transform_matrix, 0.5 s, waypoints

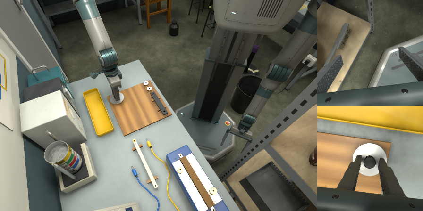R 297 -551 889, 5 -5 -100, -74 -67 0, 39. L 238 188 460, 46 -12 -88, -22 -97 1, 128. Base. Camera 827 -157 1667, -55 -16 -82, -26 97 -2
right matrix: 0.667 -0.743 0.051 0.297 -0.741 -0.669 -0.052 -0.551 0.073 -0.003 -0.997 0.889; gripper: 0.039
left matrix: 0.859 -0.225 0.460 0.238 -0.192 -0.974 -0.118 0.188 0.474 0.013 -0.880 0.460; gripper: 0.128
base: 0.000 0.000 0.000

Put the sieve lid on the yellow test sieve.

right matrix: 0.667 -0.743 0.051 0.309 -0.741 -0.669 -0.052 -0.546 0.073 -0.003 -0.997 0.916; gripper: 0.015
left matrix: 0.859 -0.225 0.460 0.239 -0.191 -0.974 -0.119 0.188 0.475 0.014 -0.880 0.459
